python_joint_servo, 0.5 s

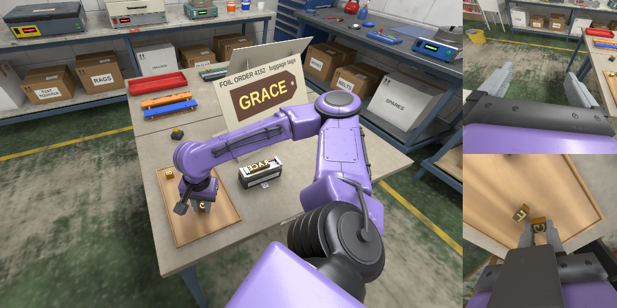R joints 111 73 59 132 -65 -93 143, 378 -257 900, 0 1 -100, -85 -52 0, 24. L joints 148 113 77 141 -68 -76 -149, 422 333 1236, 89 -29 -34, -35 -93 -12, 94. Torso joints 740. Base. Head -50 46. Camera 102 -62 1458, 45 -54 -71, -77 -64 0
right.servo_j([1.940, 1.278, 1.027, 2.299, -1.130, -1.621, 2.501])
right.gripper.move(0.024)
left.servo_j([2.585, 1.979, 1.340, 2.457, -1.188, -1.330, -2.597])
left.gripper.move(0.094)
torso.move(0.740)
base.move(0.000, 0.000, 0.000)
head.move(-0.872, 0.794)

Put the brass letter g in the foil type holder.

right.servo_j([2.100, 1.490, 1.169, 2.331, -0.789, -1.992, 2.012])
right.gripper.move(0.000)
left.servo_j([2.586, 1.975, 1.343, 2.457, -1.187, -1.332, -2.593])
torso.move(0.739)
